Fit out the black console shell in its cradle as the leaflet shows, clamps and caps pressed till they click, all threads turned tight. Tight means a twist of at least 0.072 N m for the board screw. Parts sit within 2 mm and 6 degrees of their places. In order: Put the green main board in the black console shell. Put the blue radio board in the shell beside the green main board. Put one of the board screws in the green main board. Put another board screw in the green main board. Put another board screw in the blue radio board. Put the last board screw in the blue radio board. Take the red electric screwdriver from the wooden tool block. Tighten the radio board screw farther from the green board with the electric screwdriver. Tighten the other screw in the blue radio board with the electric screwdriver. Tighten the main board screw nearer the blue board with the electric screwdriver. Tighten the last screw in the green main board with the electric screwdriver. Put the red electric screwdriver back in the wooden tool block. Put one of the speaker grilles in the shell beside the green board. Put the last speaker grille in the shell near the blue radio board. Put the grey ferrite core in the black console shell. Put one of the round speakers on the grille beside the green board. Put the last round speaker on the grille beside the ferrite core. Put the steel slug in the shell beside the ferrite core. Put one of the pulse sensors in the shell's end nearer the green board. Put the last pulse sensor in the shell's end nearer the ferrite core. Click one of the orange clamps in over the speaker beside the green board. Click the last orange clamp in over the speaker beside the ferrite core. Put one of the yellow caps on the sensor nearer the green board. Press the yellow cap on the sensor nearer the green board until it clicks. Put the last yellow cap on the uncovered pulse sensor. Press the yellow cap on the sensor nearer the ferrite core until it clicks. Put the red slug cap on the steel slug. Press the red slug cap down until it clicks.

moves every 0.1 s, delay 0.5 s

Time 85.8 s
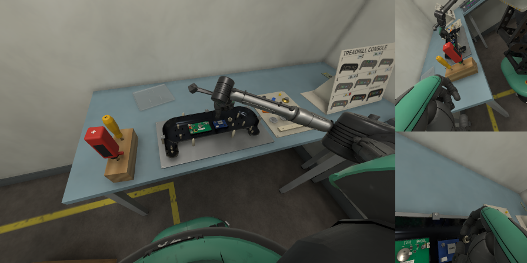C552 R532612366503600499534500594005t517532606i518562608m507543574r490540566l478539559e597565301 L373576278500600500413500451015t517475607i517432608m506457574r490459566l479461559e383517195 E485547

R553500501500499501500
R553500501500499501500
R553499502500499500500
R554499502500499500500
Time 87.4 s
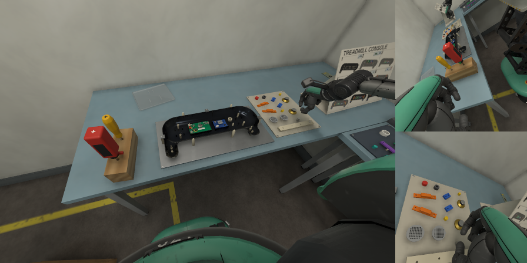C552 R623607369501600500528500596005t517532606i518562608m507543574r490540566l478539559e628529266 L373575278500600500413500451015t517475607i517432608m506457574r490459566l479461559e383517195 E485547

R501521500
R499509499
R500502499
hold
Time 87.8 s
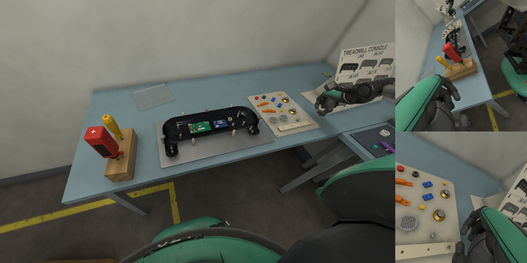C552 R643613369500600500527500596005t517532606i518562608m507543574r490540566l478539559e627532268 L373575278500600500413500451015t517475607i517432608m506457574r490459566l479461559e383517195 E485547

hold
R500506501t500497500i499502499
R500512501499500500500
R500513500i500502500
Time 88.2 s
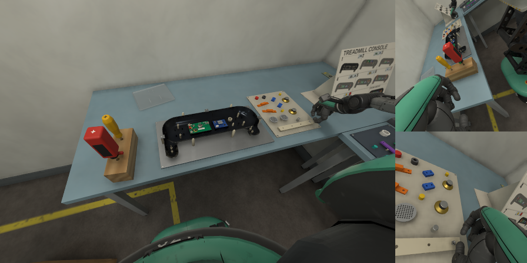C552 R645623369500600501526500596005t517532606i518562608m507543574r490540566l478539559e626537271 L373575278500600500413500451015t517475607i517432608m506457574r490459566l479461559e383517195 E485547

R500511500
R500507500
hold
hold
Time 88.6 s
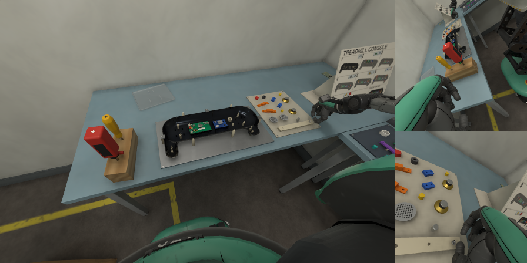C552 R645624369500600500526500596007t517531606i518563608m507543574r490540566l478539559e626539272 L373575278500600500413500451015t517475607i517432608m506457574r490459566l479461559e383517195 E485547

hold
Rt500505500i500495500
hold
Ri500495500
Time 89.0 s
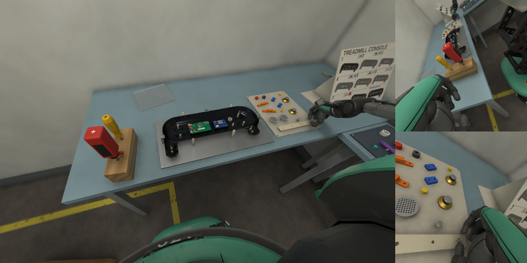C552 R645628369500600500526500596009t517530606i518564608m507543574r490540566l478539559e626541273 L373575278500600500413500451015t517475607i517432608m506457574r490459566l479461559e383517195 E485547

Ri501495500
Ri501495500
Rt501501500i501495500
Rt500503500i500495499
hold
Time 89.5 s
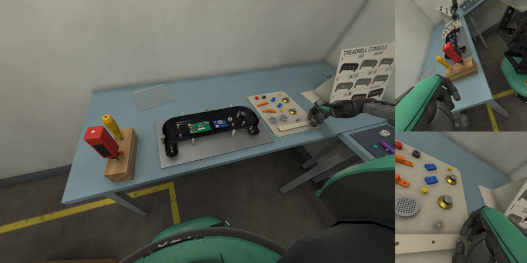C552 R645628369500600500526500596003t517534606i518560608m507543574r490540566l478539559e626541273 L373575278500600500413500451015t517475607i517432608m506457574r490459566l479461559e383517195 E485547

Rt500501499i500498499
Rt501503497i501496497m500500498r500501498l501500498
Rm500500497r500500497
Rt501505497i501495497m500500497l501501497
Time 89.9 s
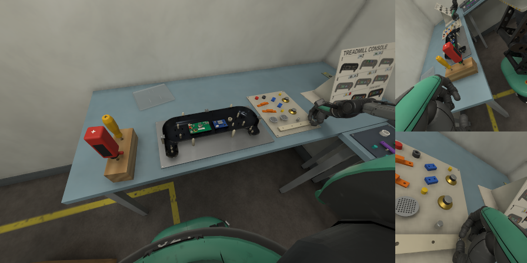C552 R645628369500600500526500596000t517535606i519555608m507543574r490540566l478539559e626541273 L373575278500600500413500451015t517475607i517432608m506457574r490459566l479461559e383517195 E485547

R500499500t500505498m500500497r500500497
R500497500m500500497r500500497l501500498
R500494500m500500497r500500497l500500498
R500492500
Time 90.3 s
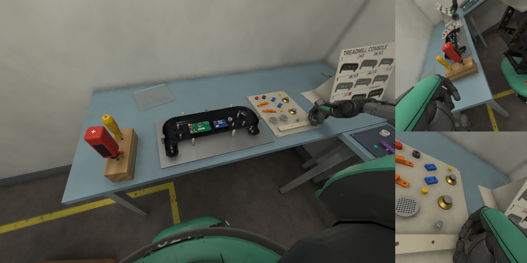C552 R645628369500600500526500596000t518535606i519554608m507544572r490540565l479539558e626541273 L373575278500600500413500451015t517475607i517432608m506457574r490459566l479461559e383517195 E485547

R500485500m500500497r500500497l500500498
R500472500
R494462500500499500500m500500497r500501497l500501498
R482458500500496500500
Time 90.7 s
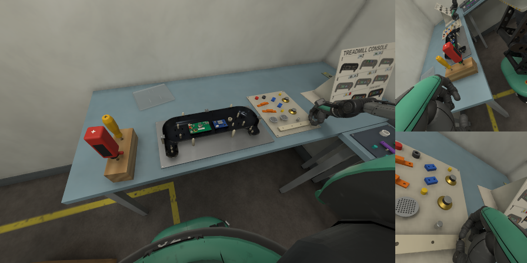C552 R645627369500600500526500596000t517535606i519554608m507544569r490540561l479540555e626540272 L373575278500600500413500451015t517475607i517432608m506457574r490459566l479461559e383517195 E485547

R467466500500493500500m500501498l500501498
R455482500499490500500e502494493
R447495500499489500500m500501498r500501499l500501499
R445499501500488500500
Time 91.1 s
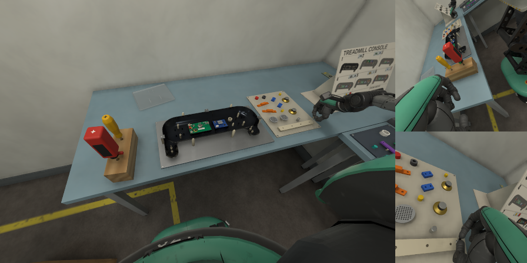C552 R645619369500600500526500596000t517535606i519554608m507544566r490540559l479540553e626536271 L373575278500600500413500451015t517475607i517432608m506457574r490459566l479461559e383517195 E485547

R445501499499488501500
R445499500499488501500r499502499
R446499500500488501500
R446500500500488500500
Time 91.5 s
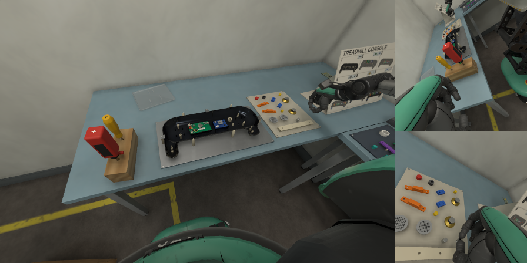C551 R626607370501600500513500599000t517535606i519554608m507545563r490541557l478541551e628530266 L373576279500600500413500451015t517475607i517432608m506457574r490459566l479461559e383517195 E485547

R446501499499489500500
R445500500500489501500
R445499500500488501500
R445499500500488501500
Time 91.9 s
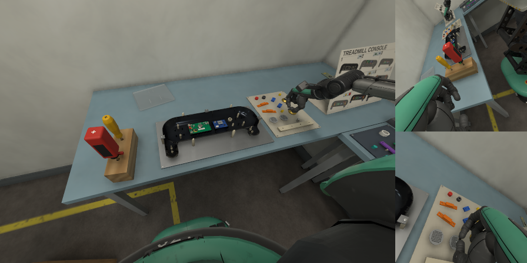C552 R605607370501600499497501600000t517535606i519554608m507545562r490542556l478542551e627532268 L373576279500600500413500451015t517475607i517432608m506457574r490459566l479461559e383517195 E485547

R446499500500488500500
R446500499500488500500
R446501499500489500500
R446502500500489501500
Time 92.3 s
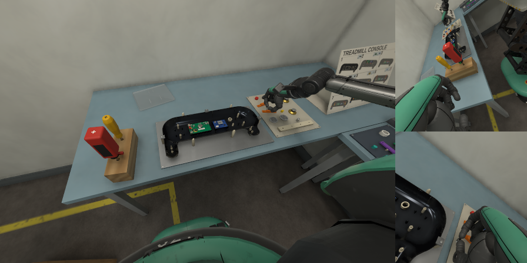C552 R581608370500600499480501598000t517535606i519554608m507545562r490543556l478542551e626538273 L373576279500600500413500451015t517475607i517432608m506457574r490459566l479461559e383517195 E485547

R453512500500490501500e480520521
R466529500500493500500e482519516
R480537500500496500500
R492534499
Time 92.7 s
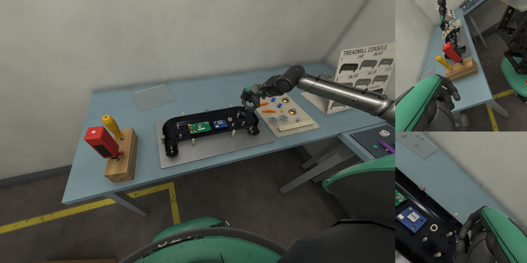C552 R558608370501600499463501593000t517535606i519554608m507545562r490543556l478542551e621547281 L373576279500600500413500451015t517475607i517432608m506457574r490459566l479461559e383517195 E485547

R499522499
R501509499
hold
hold
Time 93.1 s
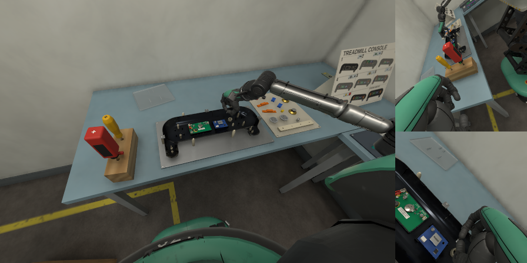C552 R540616370501600498451502587000t517535606i519554608m507545562r490543556l478542551e613556290 L373576278500600500413500451015t517475607i517432608m506457574r490459566l479461559e383517195 E485547

hold
R501502501500499500500
R501504501
R501505500
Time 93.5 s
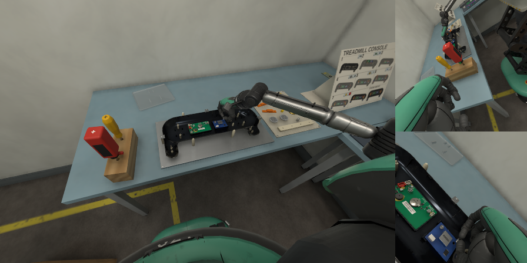C552 R539624369500600498451502587000t517535606i519554608m507545562r490543556l478542551e610560291 L373575278500600500413500451015t517475607i517432608m506457574r490459566l479461559e383517195 E485547

R500504500
R500504500
R500503500
R500502500
hold
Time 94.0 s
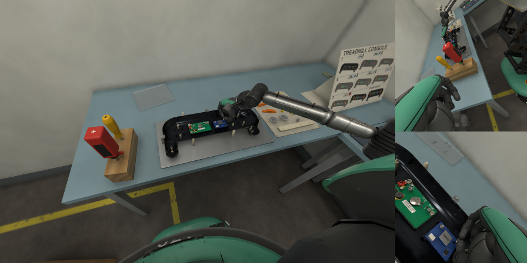C552 R539625370500600498450502586000t517535606i519554608m507545562r490543556l478542551e610561291 L373576278500600500413500451015t517475607i517432608m506457574r490459566l479461559e383517195 E485547

hold
hold
R501500499
R501501499
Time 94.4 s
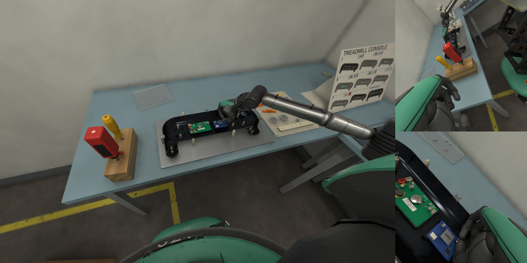C552 R539626370500600498450502586000t517535606i519554608m507545562r490543556l478542551e610561291 L373576278500600500413500451015t517475607i517432608m506457574r490459566l479461559e383517195 E485547

hold
R500502500
R500503500
hold
R500501500
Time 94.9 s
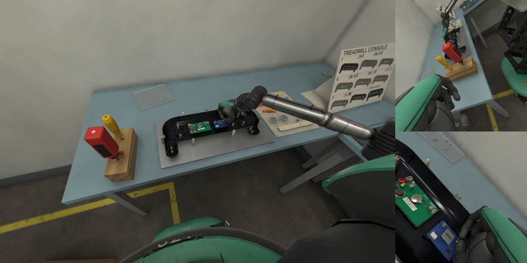C552 R539627370500600498450502586000t517535606i519554608m507545562r490543556l478542551e610561291 L373576278500600500413500451015t517475607i517432608m506457574r490459566l479461559e383517195 E485547

hold
Ri501496498
Rt500504498i501496499m500500501r500500501
Rt500503499i500498499l500500501
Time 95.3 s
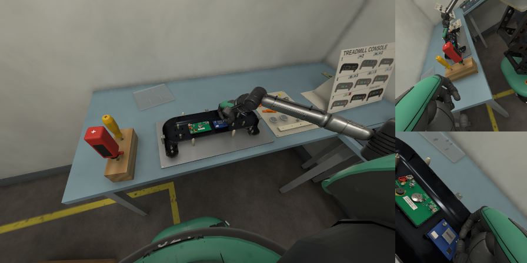C552 R539628370500600498450502586000t517535606i519554608m507545562r490543556l478542551e610562291 L373576278500600500413500451015t517475607i517432608m506457574r490459566l479461559e383517195 E485547

Rt500501500i500499500r500499500
Rt500499500i500501500m500500499r500500499l500500499
Ri500502500m500500499l500500499
Rt500497500i499503500
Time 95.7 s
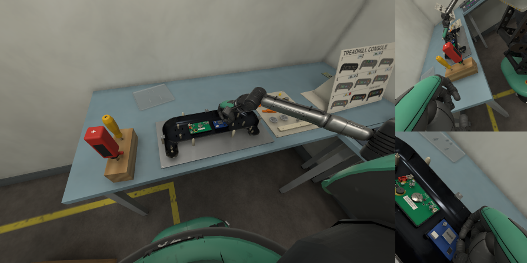C552 R539628370500600498450502586000t517535606i519554608m507545562r490543556l478542551e609562291 L373576278500600500413500451015t517475607i517432608m506457574r490459566l479461559e383517195 E485547

Rt500496500i499507500m500499503r500499502l500500501
Rt500498500m500499506r500499504l501498505
Rr500497505l502497505
Rt500501500m499500506r500499506l501499503
R500498500m499500506l500500502
